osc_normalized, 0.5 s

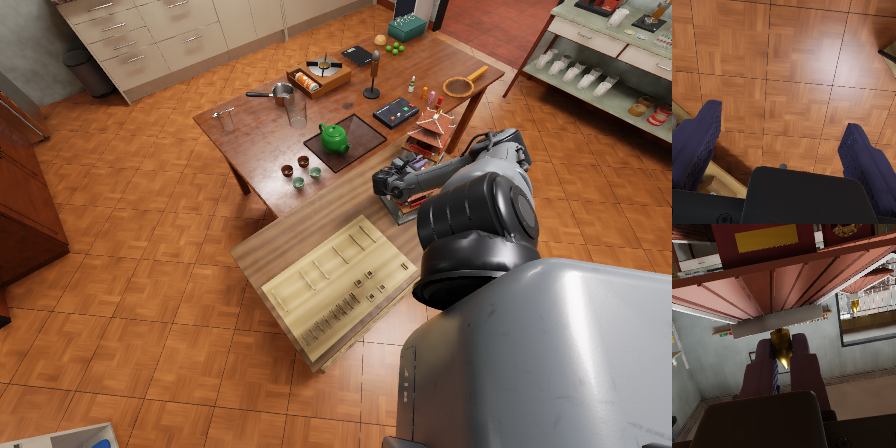R -9 -789 1086, -61 -76 -20, 78 -63 1, 14. L 321 480 1068, 0 0 -100, 0 -100 0, 94. Base. Head -80 60. Camera 172 -65 1812, 9 -49 -87, -98 -18 0

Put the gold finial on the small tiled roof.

[0.000, -0.002, -0.011, 0.000, 0.000, 0.000, 0.38, 0.000, 0.000, 0.000, 0.000, 0.000, 0.000, -1.00, 0.000, 0.000, 0.000, 0.000, 0.000]
